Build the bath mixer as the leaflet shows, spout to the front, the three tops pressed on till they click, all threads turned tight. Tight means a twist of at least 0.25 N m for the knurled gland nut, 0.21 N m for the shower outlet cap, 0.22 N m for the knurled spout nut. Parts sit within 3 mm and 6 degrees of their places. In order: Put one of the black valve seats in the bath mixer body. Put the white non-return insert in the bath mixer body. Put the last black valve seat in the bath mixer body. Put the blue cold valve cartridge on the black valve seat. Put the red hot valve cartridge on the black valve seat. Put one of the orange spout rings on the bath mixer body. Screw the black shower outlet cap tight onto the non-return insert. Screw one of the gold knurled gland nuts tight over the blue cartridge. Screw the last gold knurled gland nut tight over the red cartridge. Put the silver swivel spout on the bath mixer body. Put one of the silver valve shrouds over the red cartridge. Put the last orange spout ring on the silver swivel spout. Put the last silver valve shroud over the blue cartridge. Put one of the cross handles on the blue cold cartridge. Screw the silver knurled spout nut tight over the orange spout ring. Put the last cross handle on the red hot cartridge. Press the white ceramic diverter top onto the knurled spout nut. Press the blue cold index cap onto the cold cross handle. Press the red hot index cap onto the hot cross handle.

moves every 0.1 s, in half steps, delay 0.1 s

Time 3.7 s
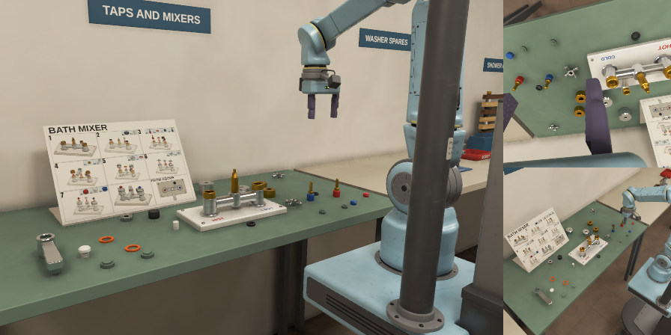C512 R543525515499600501418500443072e590451451

hold
B500505500
B500517500
B500529500
B500532500
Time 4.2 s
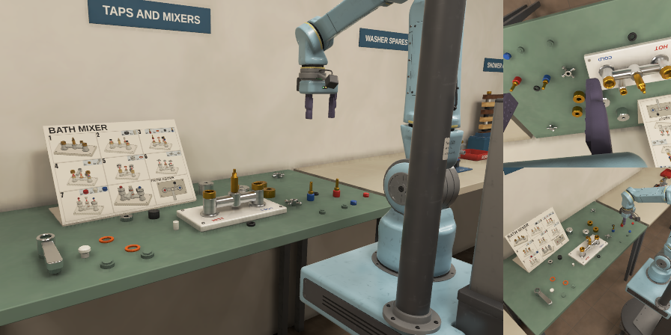C512 R537525511499600501418500443072e585451448

B500523500
hold
hold
hold
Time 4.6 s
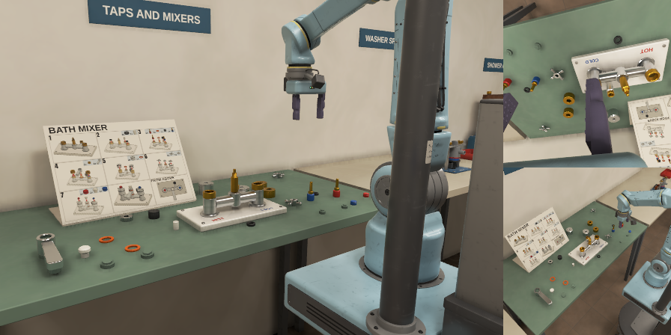C512 R533525508499600501418500443072e580451444

hold
hold
hold
R486526502500500500467
R472556503
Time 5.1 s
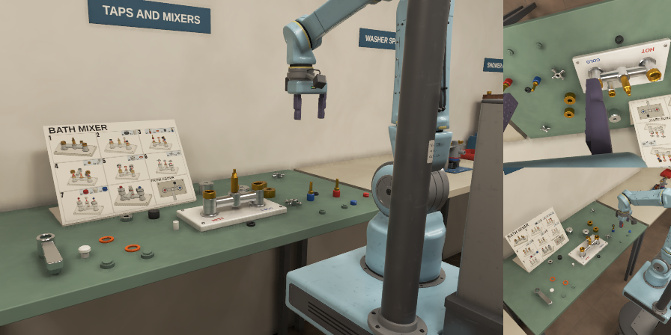C512 R533525508499600501418500443072e579451446

R461580508
R456588507
R452596506
R452594508
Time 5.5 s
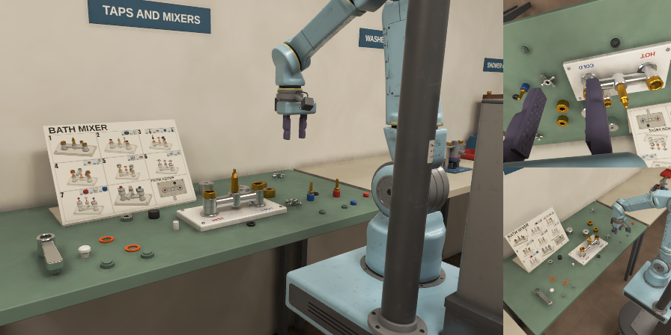C512 R523543509500600501418500443039e570453458

R454594507
R452594506
R452594506
R452596508
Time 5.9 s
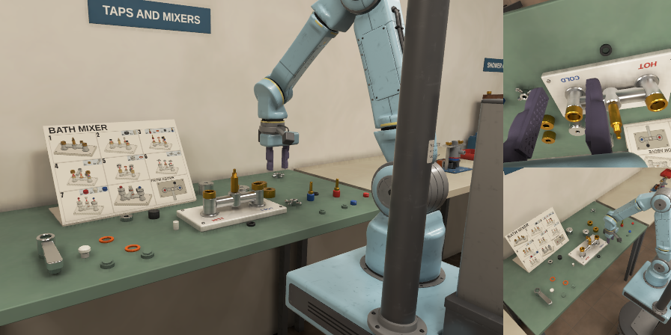C512 R513564511500600501418500443039e556459472

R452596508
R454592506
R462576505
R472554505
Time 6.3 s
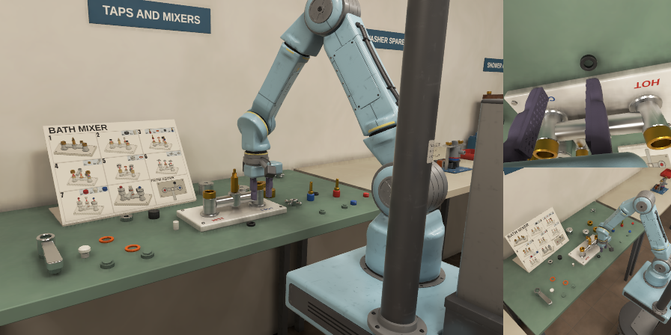C512 R503584512500600500418500443039e541469484

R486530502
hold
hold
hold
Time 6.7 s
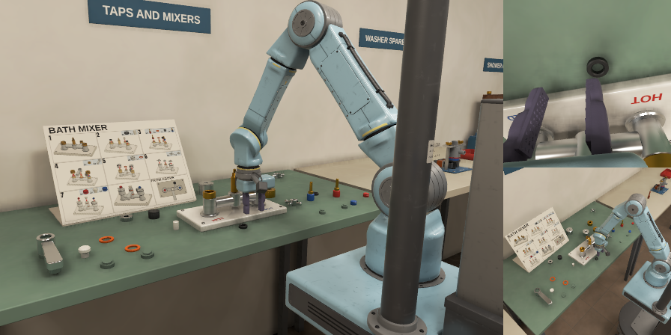C512 R500590513499600501418500443039e537471486

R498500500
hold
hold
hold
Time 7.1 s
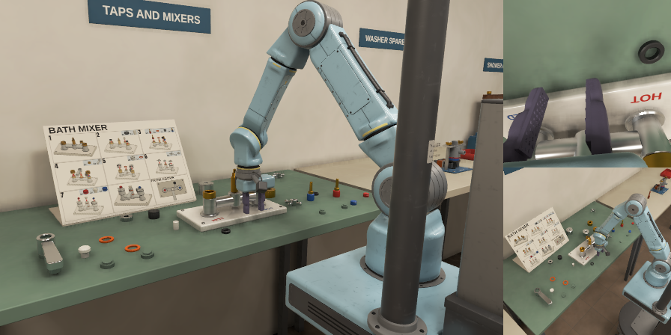C512 R500590513499600501418500443039e537471486

R482500486
R461500469
R443500453
R435498448
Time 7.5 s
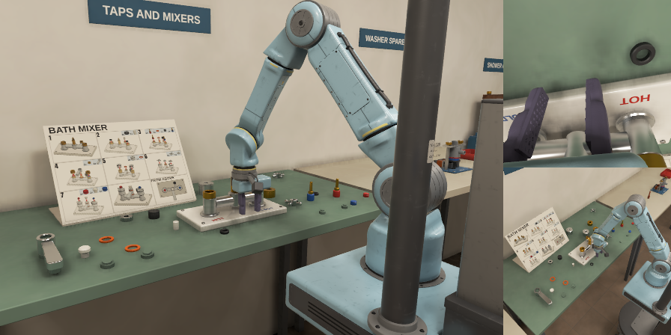C512 R494590509499600501418500443039e533472482

R443498455
R461500467
R479500483
hold
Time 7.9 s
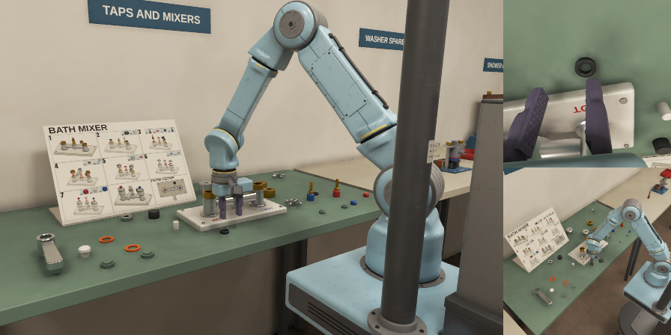C512 R483590500499600501418500443039e528474478

hold
hold
R493524504
R488548509
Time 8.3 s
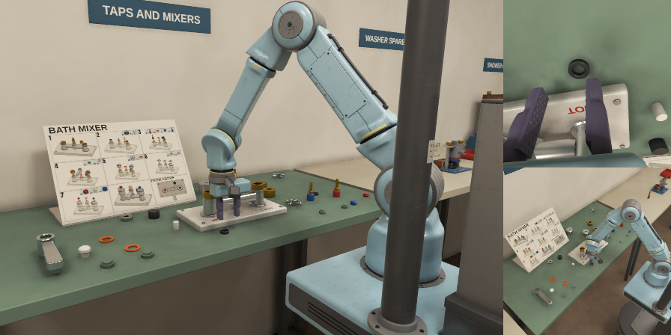C512 R483590500499600501418500443039e526475478

R492550508
R499536504
R502518500
R500506500
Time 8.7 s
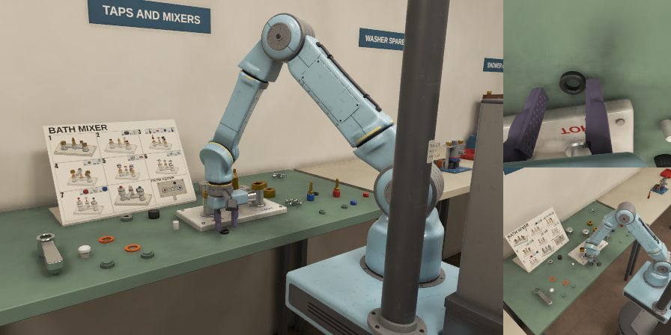C512 R482599501499600501418500443039e521480481

R500500500
R500500500500500500482
hold
hold
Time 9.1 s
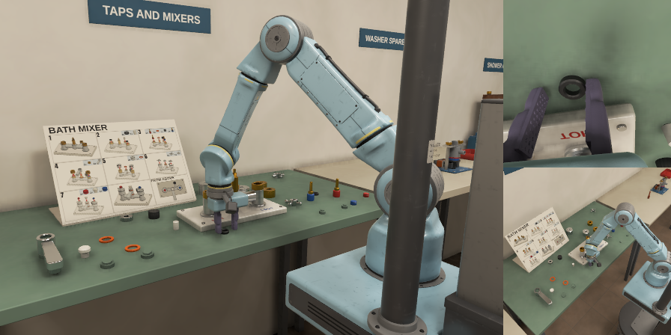C512 R482600501499600501418500443036e521480481

hold
R500500500500500500494
hold
hold
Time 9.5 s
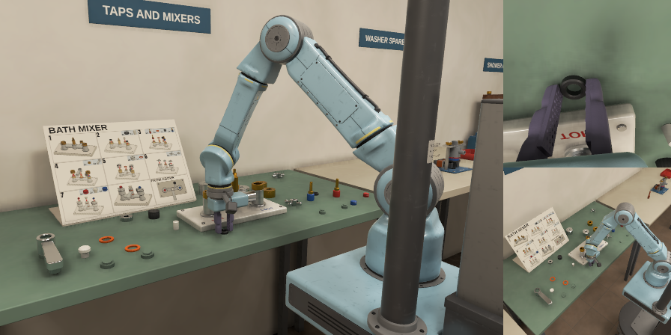C512 R482600501499600501418500443024e521480481

R500476502500498500500
R497448505
R493424514500494500500
R486418526500490500500
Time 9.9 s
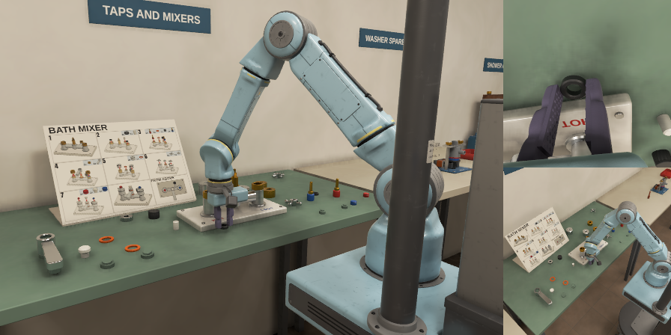C512 R481592502499600501419500442024e527475479

R476418543500490500500
R471426557500490500500
R464440569500490500500
R462456571500490500500
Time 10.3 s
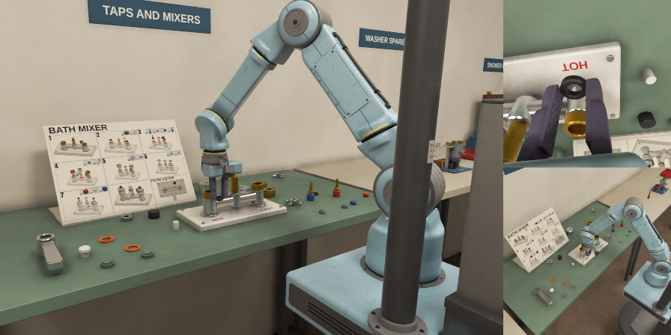C512 R476575512499600501423500436024e531473482

R467486558500492500500
R477510541500494500500
R489514521
hold
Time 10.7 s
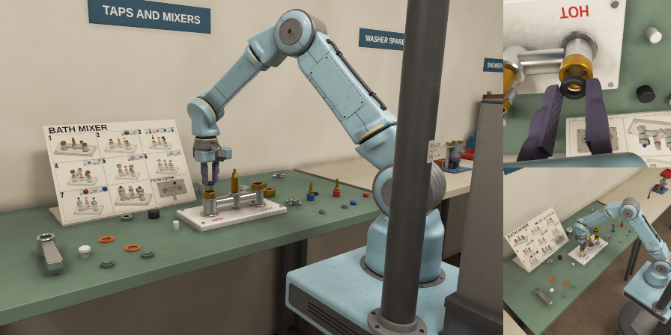C512 R470573523500600501427500432024e529478487

R500500500
hold
R500502500
R500512500
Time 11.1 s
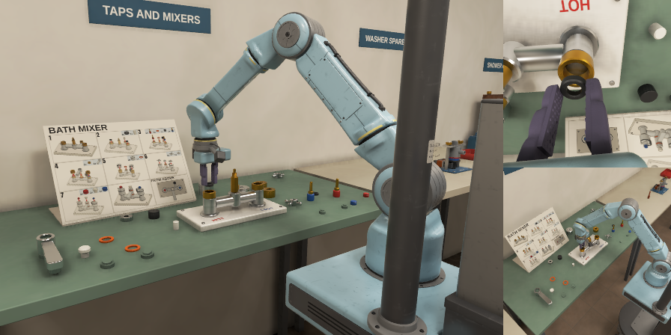C512 R470573524499600501427500432024e528478487

R500522500
R498524500
R500518500
hold
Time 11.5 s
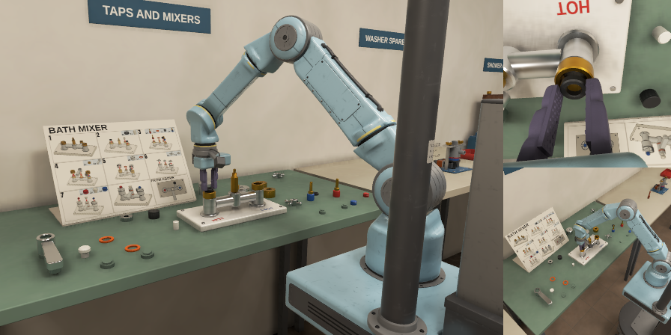C512 R470577524499600501427500432024e527480488

hold
hold
R500500500500500500510
R500500500500500500509
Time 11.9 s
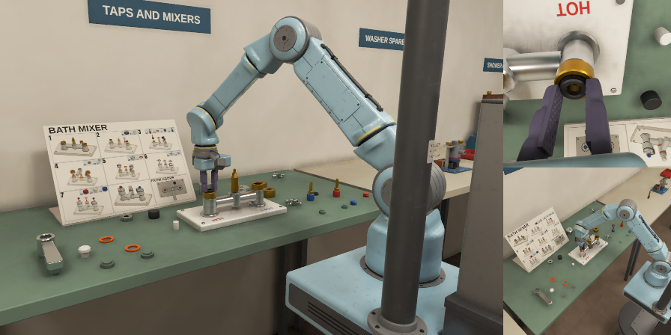C512 R470578524499600501427500432027e527480488

hold
hold
R495494495500496500497
R486482487500488500500
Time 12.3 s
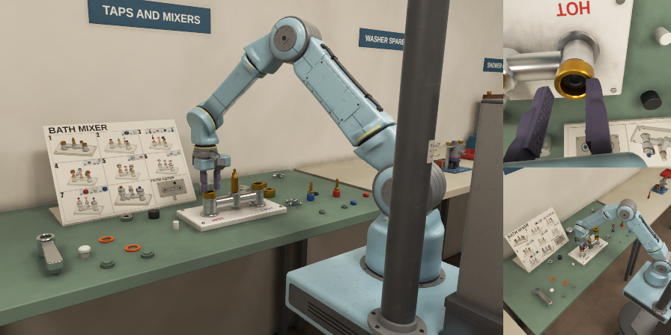C512 R470577524499600501428500431030e527479488

R471478466500472500500
R450486442500452500500
R439506429500438500500
R436530427500432500500
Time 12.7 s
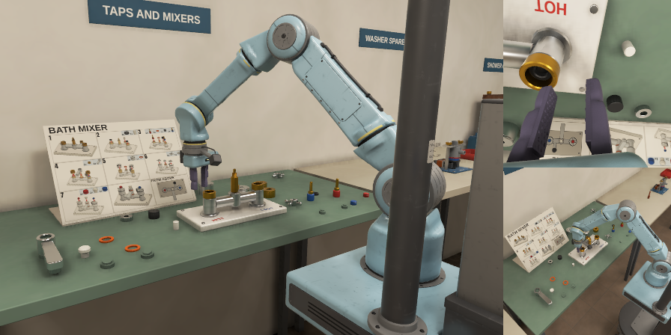C512 R460575513499600501454500411030e524480485

R451548444500440500500
R471554468500456500500
R488542486500472500500
R497520497
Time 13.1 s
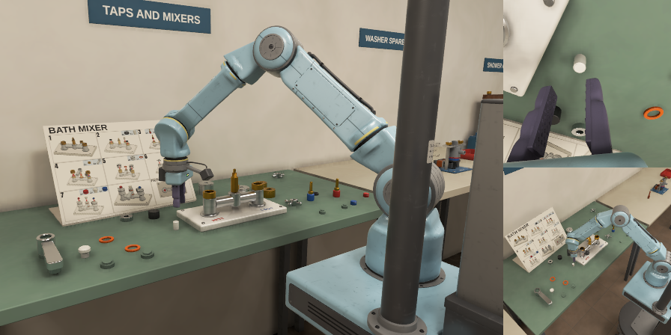C512 R453585505500600501487501401030e517487486

R500504500500498502500
R502500500
hold
hold
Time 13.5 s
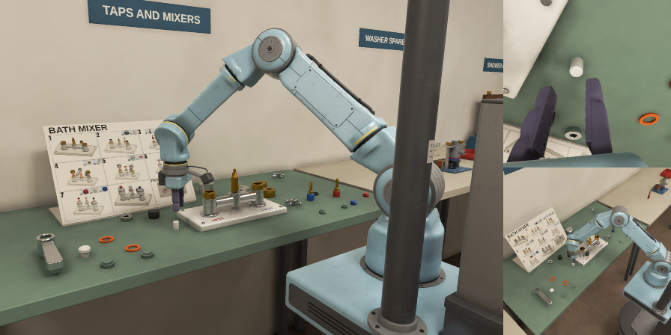C512 R453586504499600501488501401030e517487486

R493516506
R488532509
R490542509
R495542505
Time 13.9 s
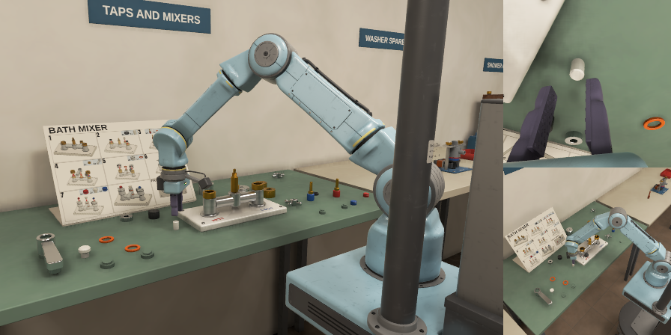C512 R451591506499600501488501401030e514491488

R499534502
R499524502
R500510502
hold
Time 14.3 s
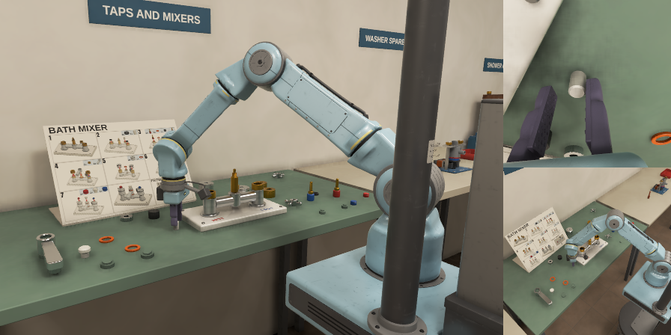C512 R451597506499600501488501401030e512494489

hold
R500500500500500500482
hold
hold
hold
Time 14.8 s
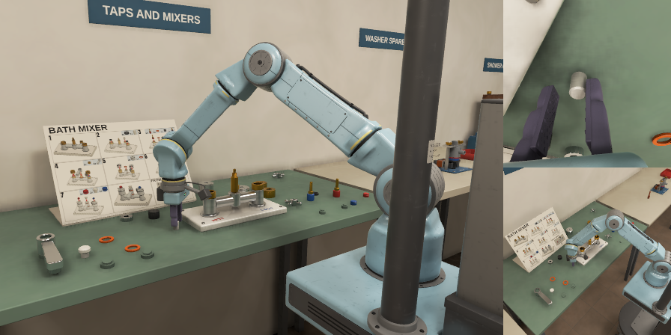C512 R451597507499600501488501401018e512494489

hold
R500500500500500500495
R500500500500500500495
hold
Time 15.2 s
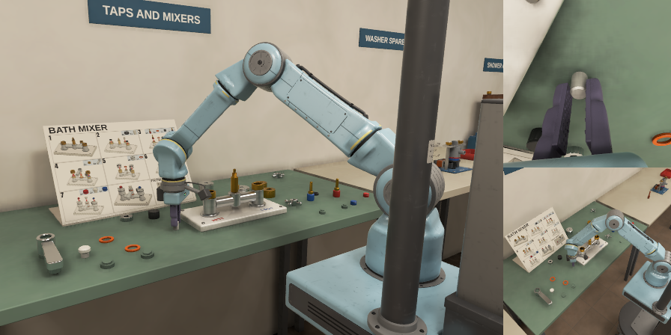C512 R451597507499600501488501401014e512494489

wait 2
R500474500
R503446503
R509420512500502500500
R518412522
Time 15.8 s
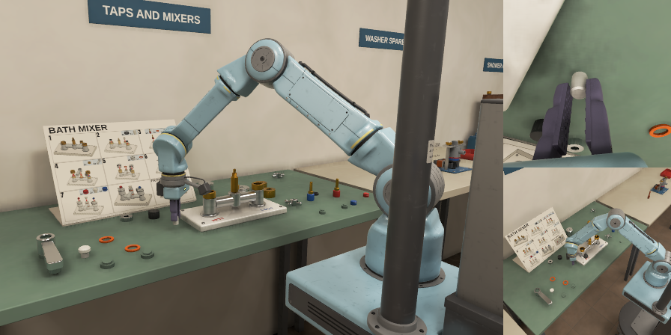C512 R451589507499600501488501401014e516489487

R531418540500502500500
R543432555500504500500
R552450567
R558466574500502498500
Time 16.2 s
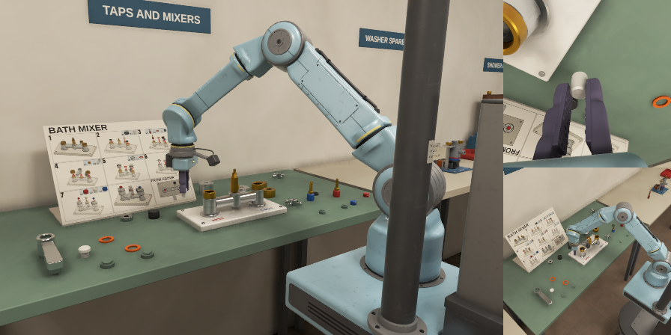C512 R459572517499600501485501401014e526481489

R561482577500502498500
R564492581500504500500
R564502581
R561510579500502500500
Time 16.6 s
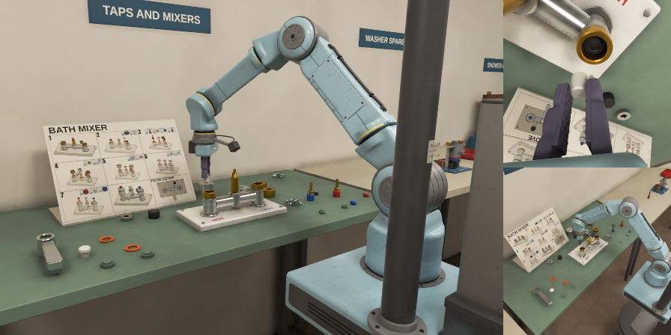C512 R473569534499600501483501401014e535479496

R562516581500502500500
R561518577500504500500
R549516564
R535514547
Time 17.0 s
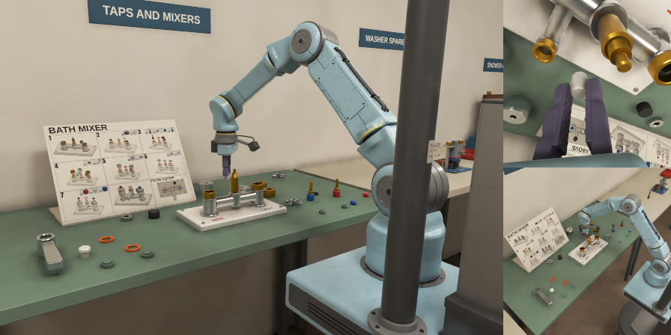C512 R486572550500600501481501402014e541482504

R519510524
hold
hold
hold
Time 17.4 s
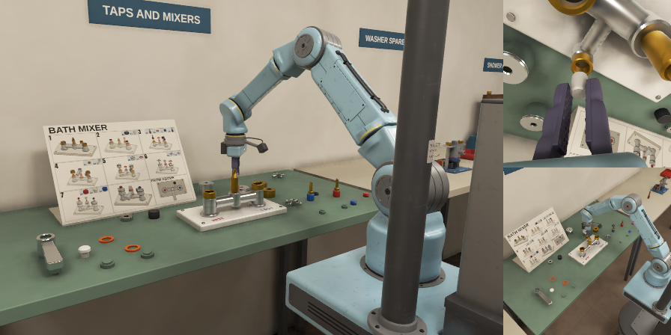C512 R490574555500600501481501402014e542483506

R500518500
R500534498
R500534498
R500524500
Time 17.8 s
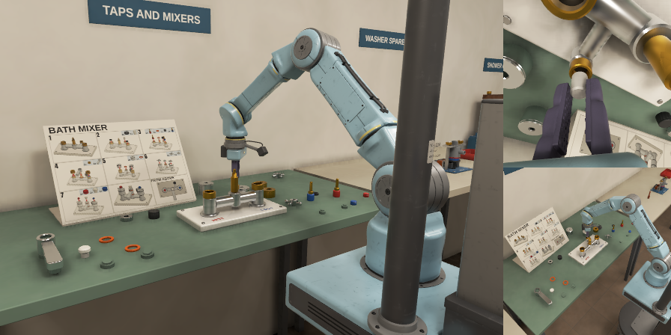C512 R490578555500600501481501402014e541485507

hold
R500504500
hold
hold
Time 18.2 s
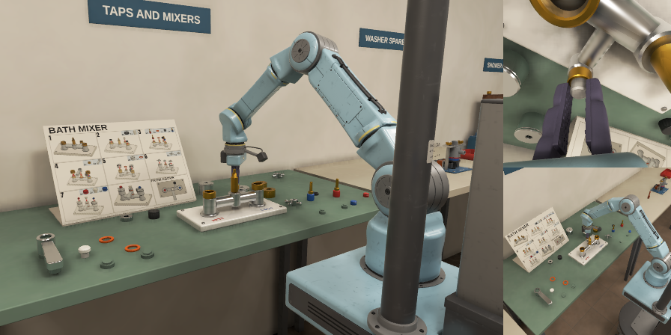C512 R490580555500600501481501402014e540485508

R500500500500500502510
R500500500500500502509
hold
hold
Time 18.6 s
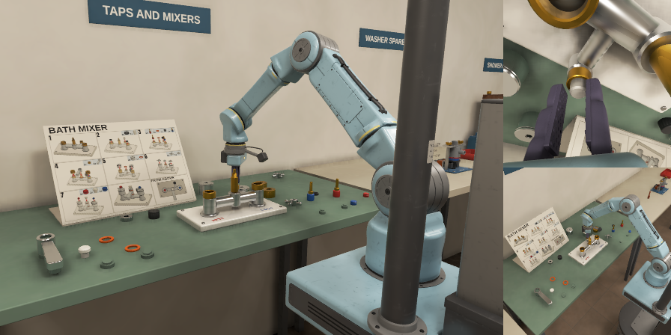C512 R490580555499600501481501402023e541485508

R500498500500500500516
R506486500500502500500
R516474506500506500500
R548480525500516500500
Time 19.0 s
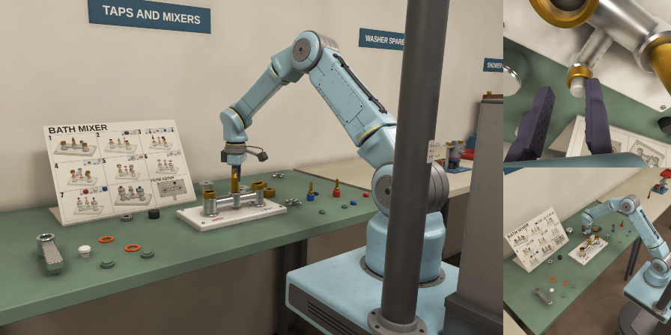C512 R491578555499600501480501402039e542484507

R578494546500526498500e545490515
R595502556500532498500
R595506556500534500500
R594510554500534500500
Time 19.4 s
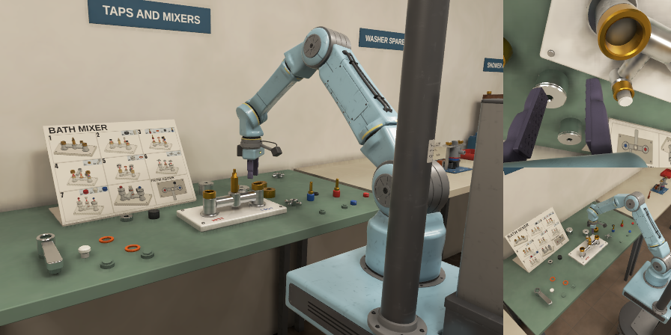C512 R508577564500600501461501408039e552482511

R595512556500536500500
R595514556500538500500
R595516556500538500500
R594518554500538500500
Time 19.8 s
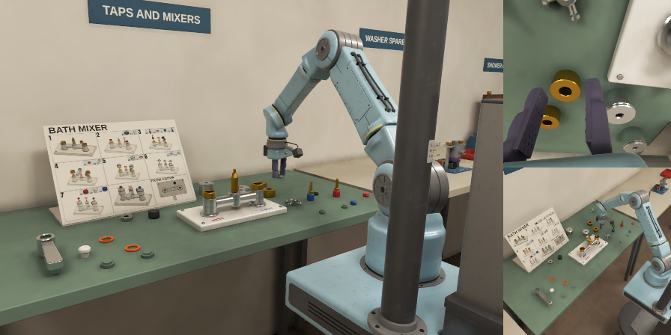C512 R528580576500600501438501422039e560484516

R595520556500538500500
R592524555500534500500
R588526552500530500500
R570530542500526500500
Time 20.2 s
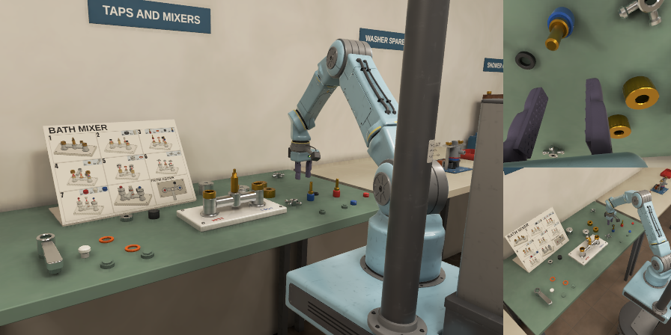C512 R549585588500600501419500441039e568490522

R549530529500518500500
R524520514500508500500
hold
hold
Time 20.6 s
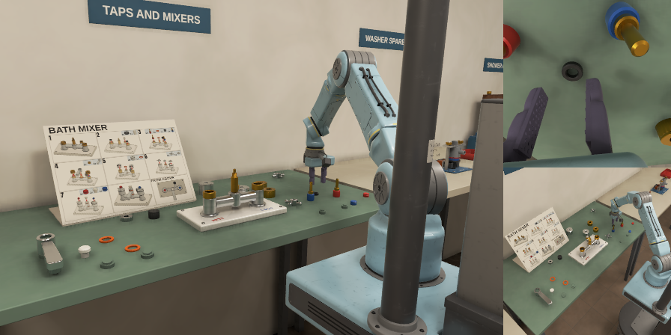C512 R558590593500600501413500451039e571494526

hold
R499524511
R498546517
R500550515
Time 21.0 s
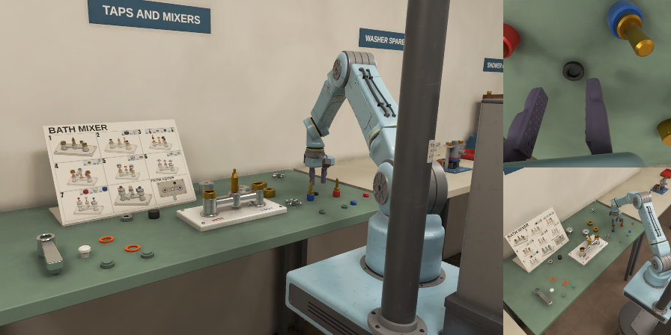C512 R558593595500600501413500451039e570498528

R501536506
R500520502
R500508500
hold
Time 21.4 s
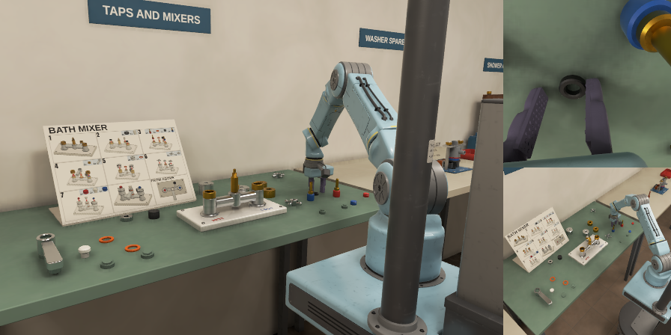C512 R558600596500600501413500451039e570501530

R500500500500502500482
hold
hold
hold
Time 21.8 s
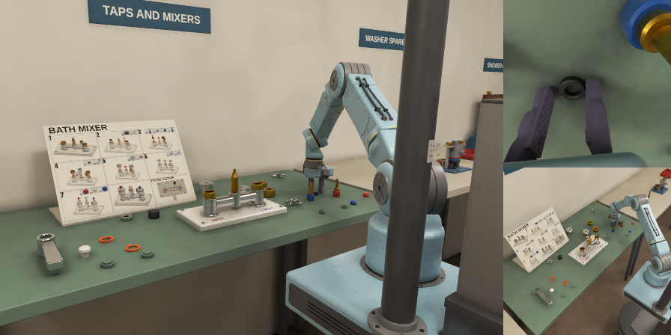C512 R558600596500600501413500451023e570501531

R500498500500498500496
hold
R500500500500500500496
hold
